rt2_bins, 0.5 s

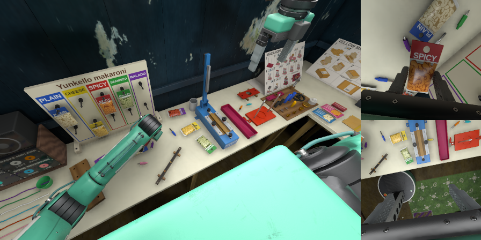R 395 -442 518, 0 0 -100, 1 -100 0, 110. L 591 -71 105, 47 -1 -88, 73 57 38, 50. Base. Camera 135 -24 748, 57 -28 -78, -43 -90 1

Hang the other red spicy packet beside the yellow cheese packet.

0 128 128 128 128 128 128 0 133 147 135 169 105 68 142 128 128 128
